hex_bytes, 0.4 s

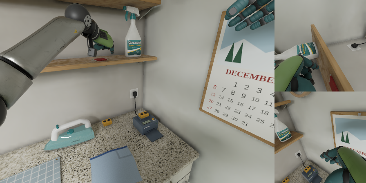R 176 -42 259, -61 67 43, 55 -3 83, 96, tips 15 -12 123, 21 106 124, 4 106 125, -13 107 122, -28 104 102. L -172 63 615, -44 56 70, -85 1 -53, 67, tips 15 10 124, 15 -102 125, 6 -43 73, -10 -41 62, -22 -40 57. Camera 607, 0 40 92, 100 0 0

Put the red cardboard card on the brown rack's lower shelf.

80080080080080080000080080080080080080080080080080080080080080080096B7FD4357FC9BB8064C280080080080080080080080080080080481480B80D80B
